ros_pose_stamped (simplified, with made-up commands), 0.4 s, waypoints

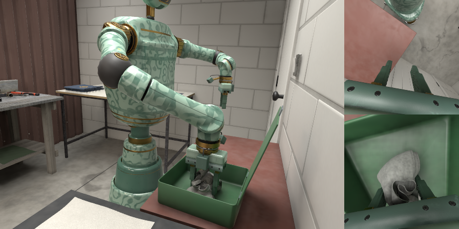R 483 -345 827, 0 -1 -100, 100 3 0, 56. L 365 235 966, 0 0 -100, -43 90 0, 45. Base. Camera 670 -931 1201, -45 86 -24, 88 47 4
right_pose: {position: {x: 0.4828, y: -0.3448, z: 0.8271}, orientation: {x: 0.696, y: 0.718, z: -0.005, w: 0.003}}
right_gripper: {position: 0.0564}
left_pose: {position: {x: 0.3646, y: 0.2352, z: 0.9665}, orientation: {x: -0.223, y: 0.975, z: 0.000, w: 0.003}}
left_gripper: {position: 0.0448}
base: {forward: 0.0000, left: 0.0000, turn_left: 0.000}

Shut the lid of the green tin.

right_pose: {position: {x: 0.4823, y: -0.3449, z: 0.8293}, orientation: {x: 0.696, y: 0.718, z: -0.005, w: 0.003}}
right_gripper: {position: 0.0602}
left_pose: {position: {x: 0.3644, y: 0.2352, z: 0.9663}, orientation: {x: -0.218, y: 0.976, z: -0.001, w: 0.003}}
base: {forward: 0.0003, left: 0.0003, turn_left: 0.000}
